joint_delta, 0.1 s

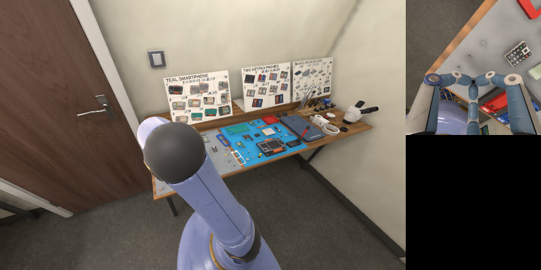R joints -57 23 -36 113 17 50 86, 427 183 43, 0 0 -100, 27 -96 0, 8, tips 0 -12 132, 10 7 132, -10 6 132. Torso joints 381. Base. Camera 18 125 647, 69 -23 -69, -32 -95 0

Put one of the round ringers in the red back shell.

R550495490507494502444496t500502498i498498499m501499499 B500500500
